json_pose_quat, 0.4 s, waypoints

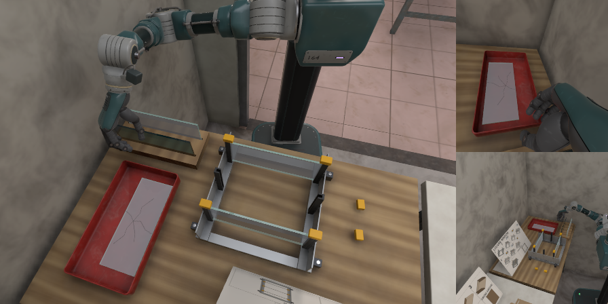R 412 -510 138, 21 31 -93, 72 -69 -7, 26, tips 15 26 124, 21 68 125, 4 68 125, -13 69 122, -27 71 109. Camera 766 -203 731, -48 -8 -87, -6 100 -6
{"arm": {"position": [0.412, -0.510, 0.138], "rotation": [0.104, -0.905, -0.381, -0.160], "gripper": 0.026, "thumb": [0.015, 0.026, 0.124], "index": [0.021, 0.068, 0.125], "middle": [0.004, 0.068, 0.125], "ring": [-0.013, 0.069, 0.122], "little": [-0.027, 0.071, 0.109]}}

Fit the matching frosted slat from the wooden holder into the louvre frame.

{"arm": {"position": [0.357, -0.498, 0.152], "rotation": [0.104, -0.833, -0.523, -0.147], "gripper": 0.024, "thumb": [0.015, 0.030, 0.124], "index": [0.021, 0.066, 0.125], "middle": [0.004, 0.067, 0.125], "ring": [-0.013, 0.068, 0.122], "little": [-0.028, 0.071, 0.109]}}
